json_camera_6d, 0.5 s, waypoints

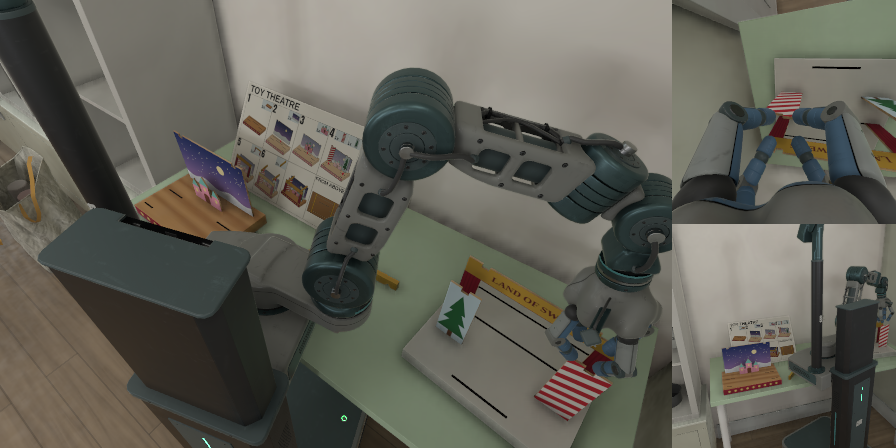R 391 192 602, 15 78 60, -3 -61 79, 38, tips 0 -28 157, 29 0 157, 0 28 157, -29 0 157. Base. Camera 809, 0 -71 -71
{"arm": {"position": [0.391, 0.192, 0.602], "rotation": [-0.988, 0.136, 0.070, -0.027, -0.606, 0.795], "gripper": 0.038, "thumb": [0.000, -0.028, 0.157], "index": [0.029, 0.000, 0.157], "middle": [0.000, 0.028, 0.157], "ring": [-0.029, 0.000, 0.157]}, "base": [0.000, 0.000, 0.000]}

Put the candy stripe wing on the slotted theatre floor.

{"arm": {"position": [0.395, 0.195, 0.601], "rotation": [-0.988, 0.135, 0.070, -0.025, -0.599, 0.800], "gripper": 0.038, "thumb": [0.000, -0.028, 0.157], "index": [0.029, 0.000, 0.157], "middle": [0.000, 0.028, 0.157], "ring": [-0.029, 0.000, 0.157]}, "base": [0.000, 0.000, 0.000]}
